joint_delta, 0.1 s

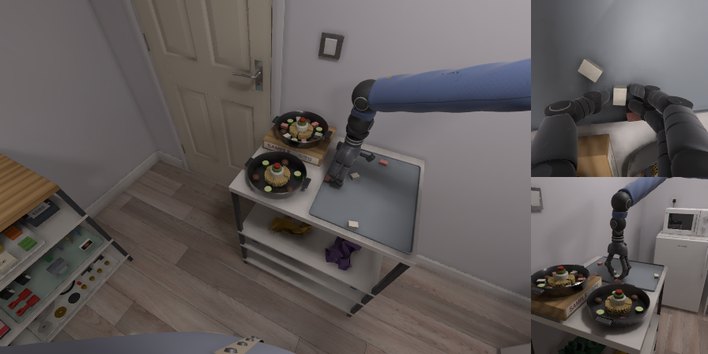R joints 98 18 -121 86 -62 9 -2, 832 -57 29, 0 0 -100, -94 33 0, 32, tips 0 -28 177, 15 27 178, -15 27 178. Torso joints 724. Camera 133 22 738, 63 22 -75, 32 -95 0

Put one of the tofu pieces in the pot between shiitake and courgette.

R500500500500500500500491t500505500i500496500m500497500
